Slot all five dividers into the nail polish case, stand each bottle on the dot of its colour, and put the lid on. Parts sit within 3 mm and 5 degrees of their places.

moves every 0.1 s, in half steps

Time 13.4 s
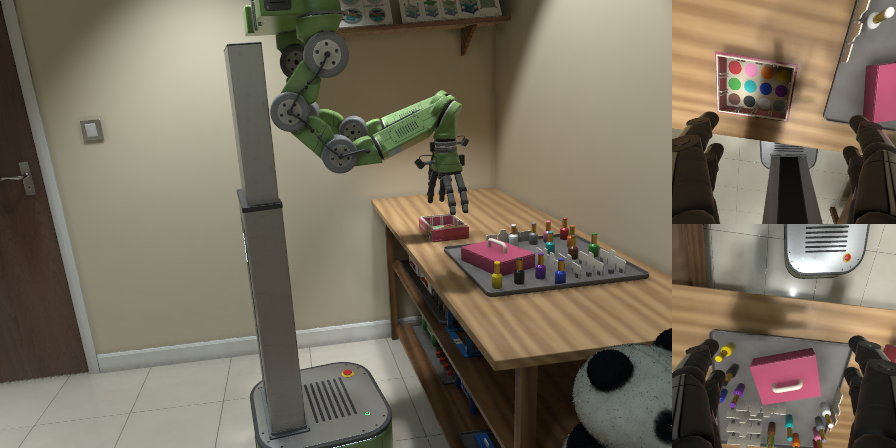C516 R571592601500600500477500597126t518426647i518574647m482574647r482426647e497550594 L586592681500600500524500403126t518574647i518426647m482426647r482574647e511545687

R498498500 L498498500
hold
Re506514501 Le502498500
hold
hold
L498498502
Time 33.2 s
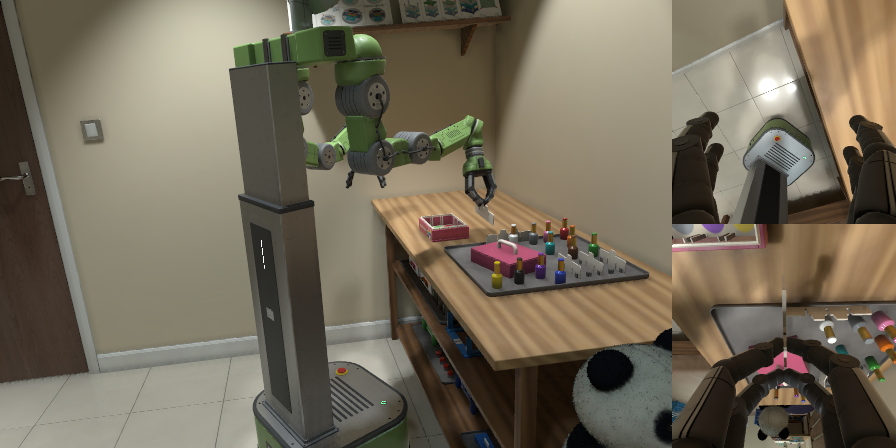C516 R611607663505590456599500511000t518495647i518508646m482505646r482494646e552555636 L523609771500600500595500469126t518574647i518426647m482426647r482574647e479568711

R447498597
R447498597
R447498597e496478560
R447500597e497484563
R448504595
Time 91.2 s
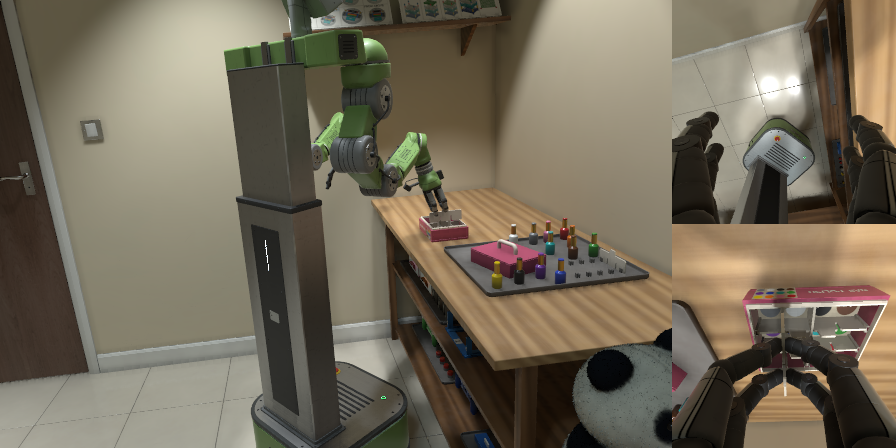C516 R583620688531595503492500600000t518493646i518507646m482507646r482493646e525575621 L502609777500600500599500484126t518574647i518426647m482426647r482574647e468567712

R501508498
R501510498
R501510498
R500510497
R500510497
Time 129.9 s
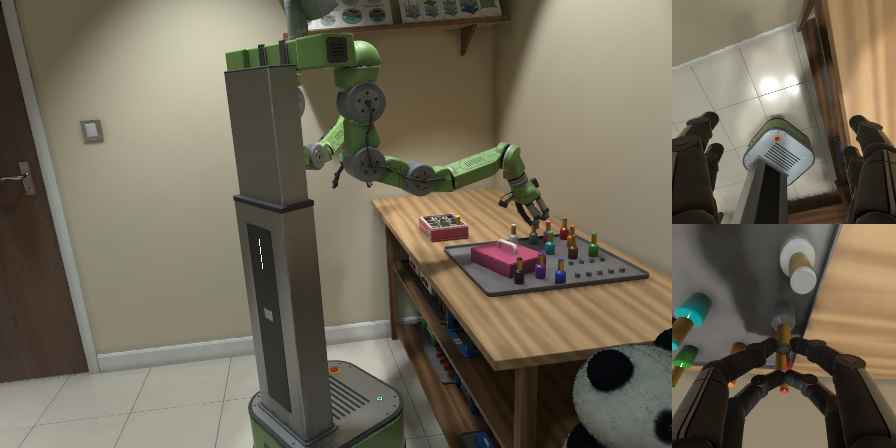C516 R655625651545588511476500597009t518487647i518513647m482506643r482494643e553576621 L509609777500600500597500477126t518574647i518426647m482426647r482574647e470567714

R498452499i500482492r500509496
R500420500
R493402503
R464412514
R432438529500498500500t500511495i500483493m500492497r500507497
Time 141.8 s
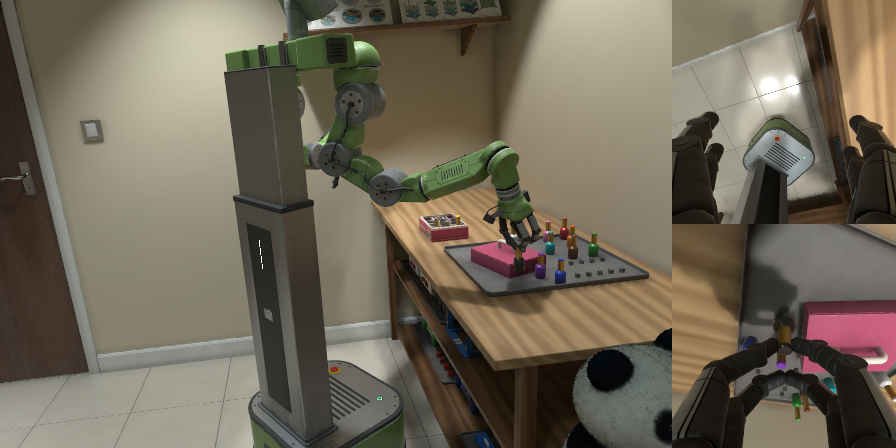C516 R617615575532594514460500592009t518489647i518514646m482507643r482495643e531576602 L509609777500600500597500477126t518574647i518426647m482426647r482574647e470567714

R498430499
R498450499
R498466499
R498482499
hold
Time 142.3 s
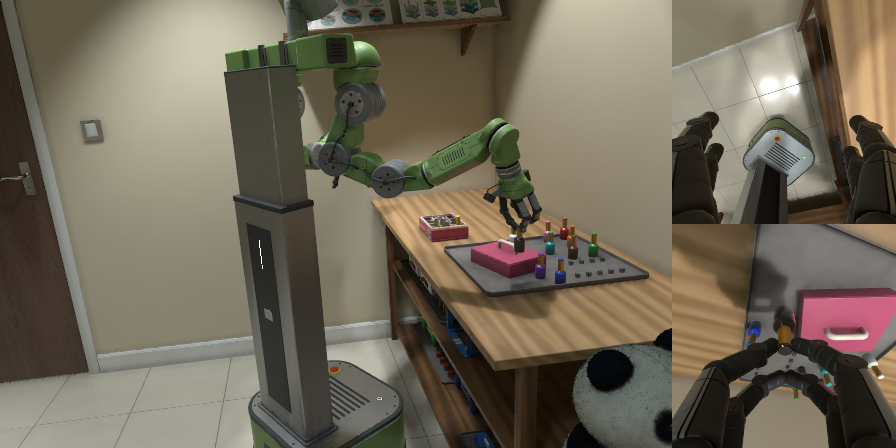C516 R617603575531594514460500592009t518489647i518514646m482507643r482495643e534571600 L509609777500600500597500477126t518574647i518426647m482426647r482574647e470567714

hold
hold
hold
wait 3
R501498520
R504498544
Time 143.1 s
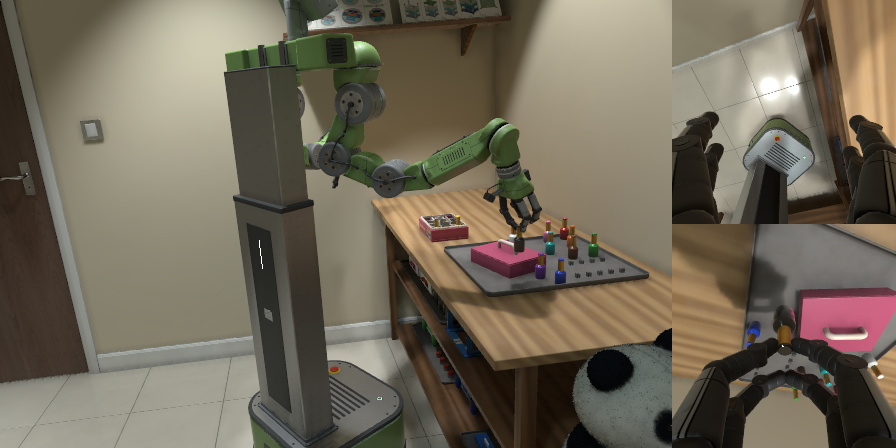C516 R617603577531594514460500592009t518489647i518514646m482507643r482495643e533571601 L509609777500600500597500477126t518574647i518426647m482426647r482574647e470567714

R508498573
R511498594500502500500
R513498605e493508524
R512498607
R513498605
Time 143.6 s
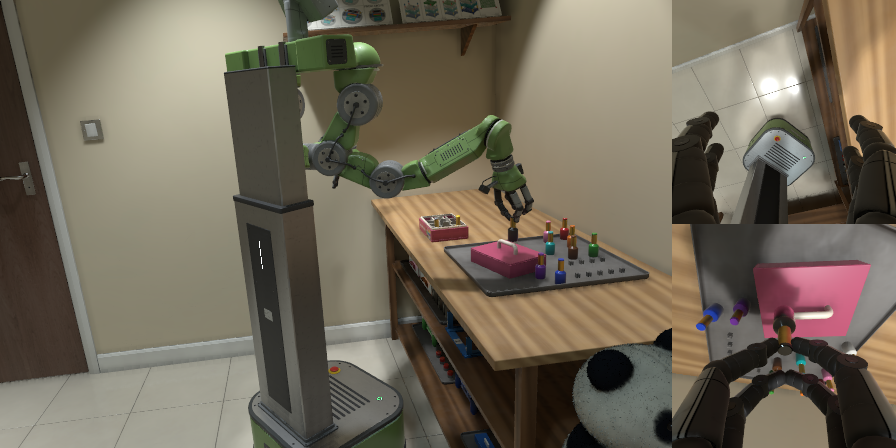C516 R621603601531594513461501592009t518489647i518514646m482507643r482495643e531572607 L509609777500600500597500477126t518574647i518426647m482426647r482574647e470567714

R515498607
R515498607503502499500
R512498607
R508498607
R500498607
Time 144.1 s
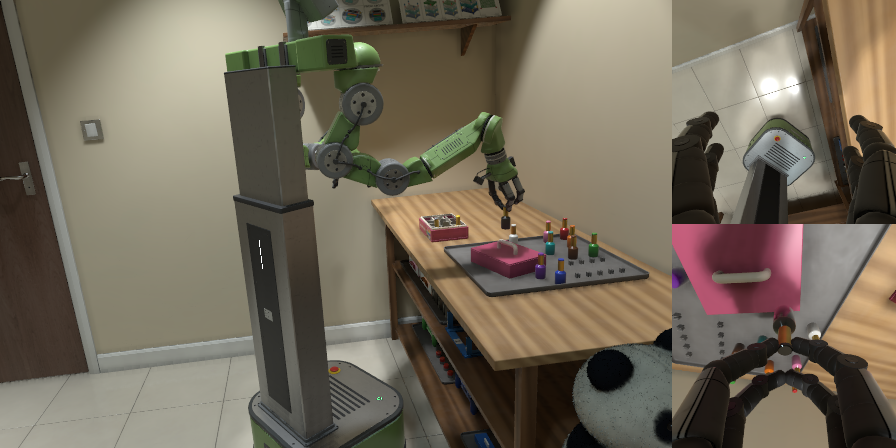C516 R625603629531594513462500593009t518489647i518514646m482507643r482495643e533571613 L509609777500600500597500477126t518574647i518426647m482426647r482574647e470567714

R485498604501502498500
R471498601
R455498595
R442496589502500501500
R435498586
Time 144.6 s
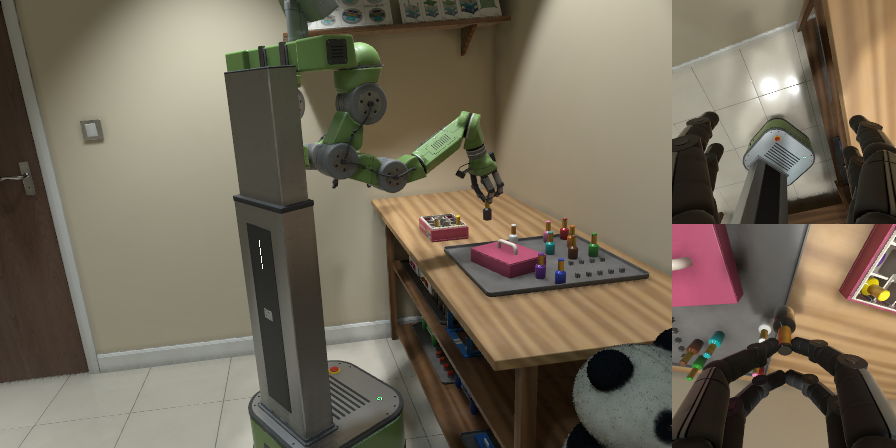C516 R616602656532594512463501593009t518489647i518514646m482507643r482495643e531571618 L509609777500600500597500477126t518574647i518426647m482426647r482574647e470567714

R433498585
R434500583502502501500
R433500585
R433500585
R434498583
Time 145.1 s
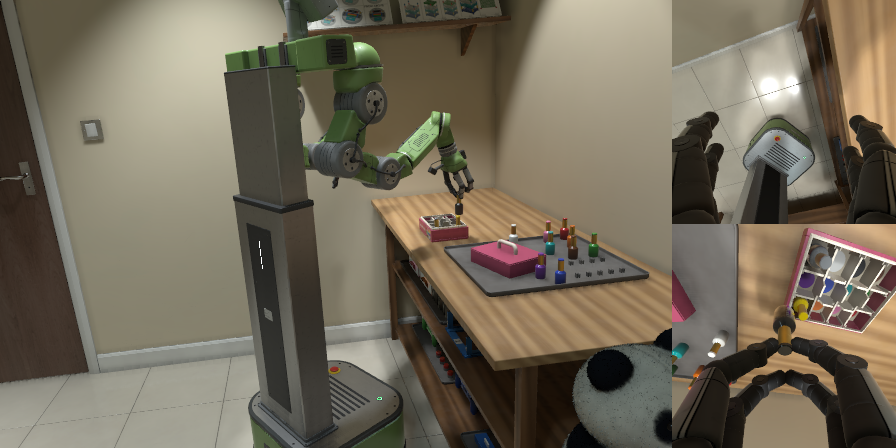C516 R599603679532594512465500594009t518489647i518514646m482507643r482495643e526570621 L509609777500600500597500477126t518574647i518426647m482426647r482574647e470567714

R434498583
R433502581500500500500
R439508577500502500500
R447516568
R464522546
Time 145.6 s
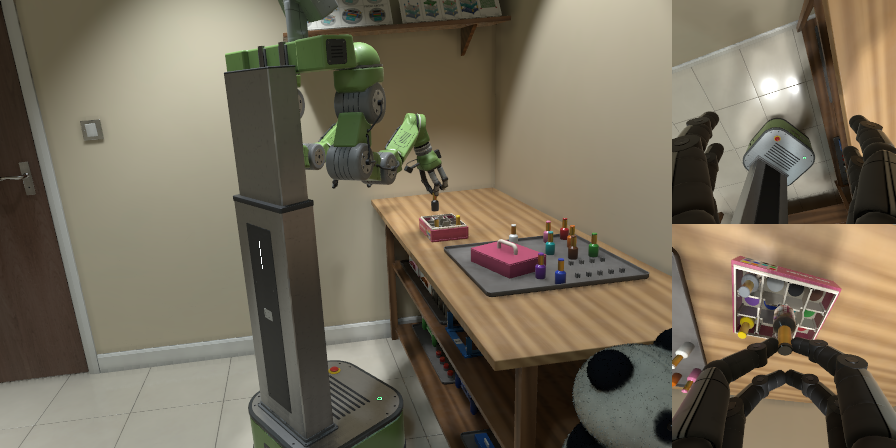C516 R583604700533594511466501594009t518489647i518514646m482507643r482495643e526568629 L509609777500600500597500477126t518574647i518426647m482426647r482574647e470567714

R480524523
R491516506
hold
Rt500511495i500482492
R499498497502500501500
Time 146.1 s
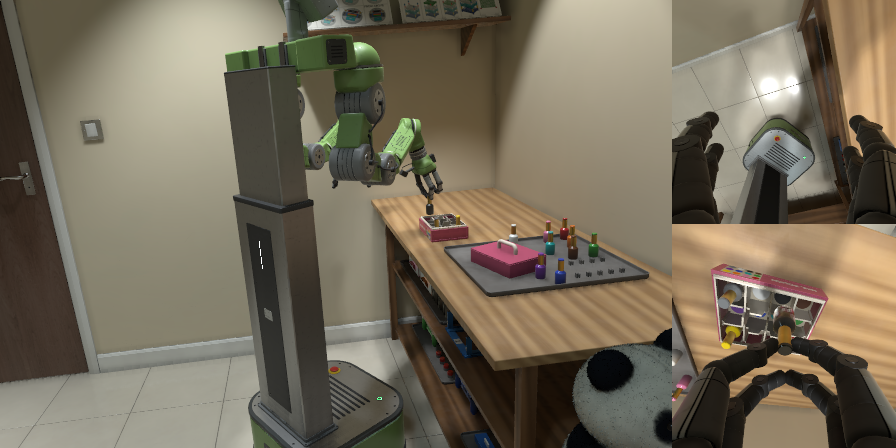C516 R580608704532594511465501594009t518489647i518514646m482507643r482495643e525569630 L509609777500600500597500477126t518574647i518426647m482426647r482574647e470567714

hold
hold
hold
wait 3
R503520495
R504542493
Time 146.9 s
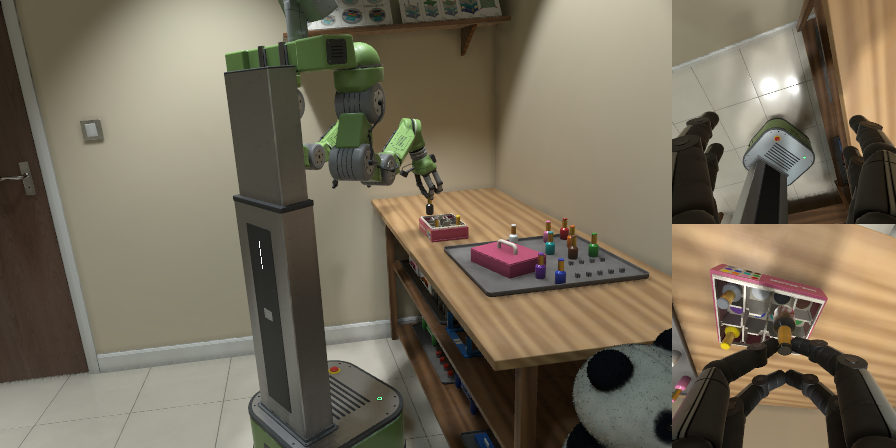C516 R580609703532594512465500594009t518489646i518514646m482507643r482495643e525569630 L509609777500600500597500477126t518574647i518426647m482426647r482574647e470567714

R503558495e497530493 Le502498501
R499562497
R499556497
R499540497
R499522497
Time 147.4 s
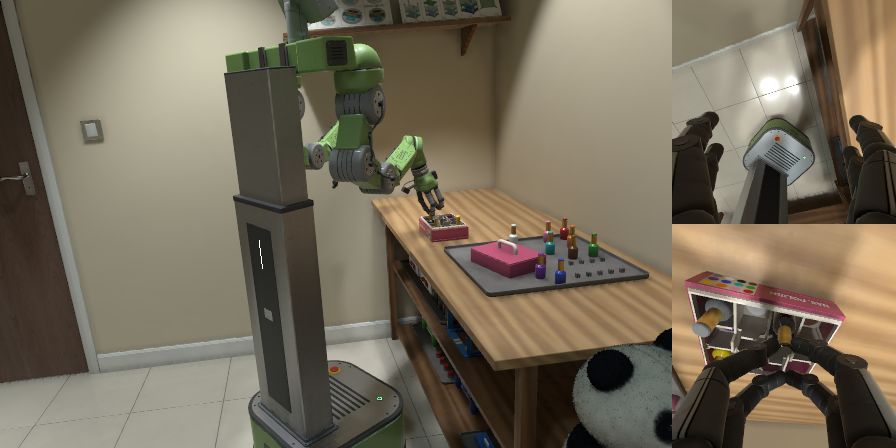C516 R581624703532594512466500594009t518489646i518514646m482507643r482495643e525575628 L509609777500600500597500477126t518574647i518426647m482426647r482574647e470567714

hold
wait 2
R498502499t500508497i500487495m500494498r500506498
Rt500503499i500495498m500498499r500502499
Rt500499500i500501500m500501500r500499500
Rt500499500i500501500m500501500r500499500
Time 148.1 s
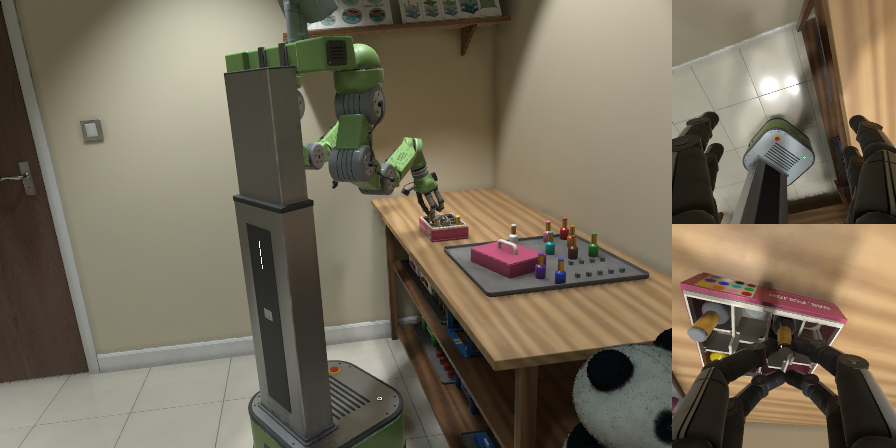C516 R581625703532594512466500594012t518487647i518515646m482508644r482494644e525576628 L509609777500600500597500477126t518574647i518426647m482426647r482574647e470567714

Rt500498500i500502500m500502500r500498500
Rt500498500i500502500m500502500r500498500
R499500497t500494500i500505500m500506501r500493501
Rm500507502r500491502
R499496497i500502500m500507502r500491502
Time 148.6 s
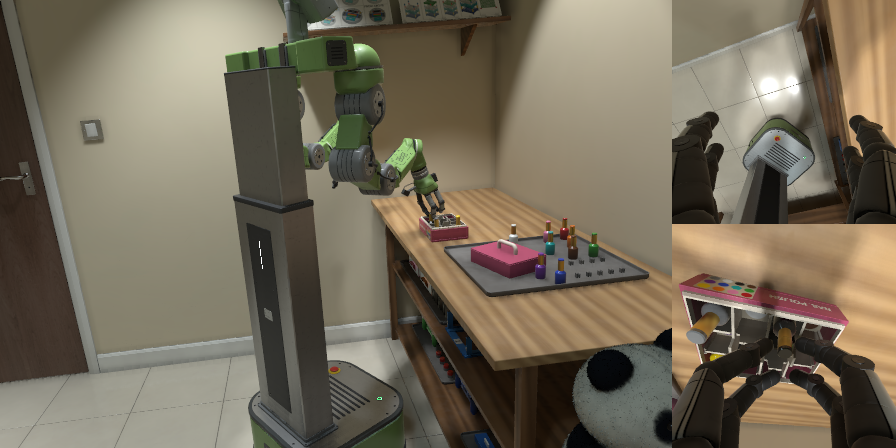C516 R581625703532594512466500594023t518481647i518520646m482514645r482487645e524576628 L509609777500600500597500477126t518574647i518426647m482426647r482574647e470567714

R501476498m500506502r500493502
R503454495
R525446474
R550452447
R570468429500498500500m500501500r500499500
